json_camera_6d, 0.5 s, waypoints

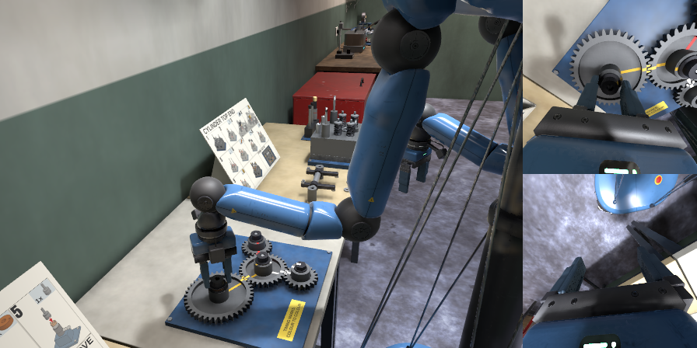R 482 29 1260, 4 90 43, -76 31 -57, 94. L -104 244 925, 4 90 43, 95 -17 26, 40. Base. Camera 697, -4 -90 -43
{"right": {"position": [0.482, 0.029, 1.260], "rotation": [0.650, 0.307, -0.696, -0.759, 0.307, -0.574], "gripper": 0.094}, "left": {"position": [-0.104, 0.244, 0.925], "rotation": [-0.309, -0.403, 0.862, 0.950, -0.166, 0.263], "gripper": 0.040}, "base": [0.000, 0.000, 0.000]}

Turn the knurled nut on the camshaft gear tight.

{"right": {"position": [0.482, 0.029, 1.260], "rotation": [0.650, 0.307, -0.695, -0.759, 0.307, -0.574], "gripper": 0.094}, "left": {"position": [-0.103, 0.244, 0.925], "rotation": [-0.956, -0.095, 0.277, 0.291, -0.425, 0.857], "gripper": 0.019}, "base": [0.000, 0.000, 0.000]}
